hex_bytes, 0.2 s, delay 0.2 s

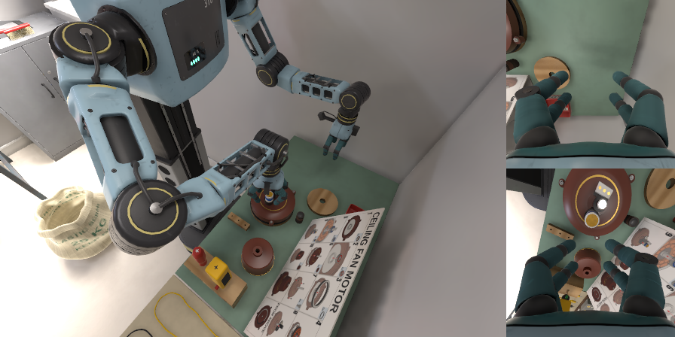R 33 614 365, 0 100 0, 99 0 -15, 39, tips 18 -28 132, 19 28 131, -19 28 131, -19 -28 131. L 287 632 573, 0 100 0, 59 0 81, 60, tips 18 38 131, 19 -39 131, -19 -38 131, -19 38 131. Base. Camera 1583, -2 79 61, 100 2 0

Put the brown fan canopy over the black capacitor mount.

59E825946819800A8AA668008008008008008008008008008008008008007F67FD800800800767800800800800800800800800800800800800800800800
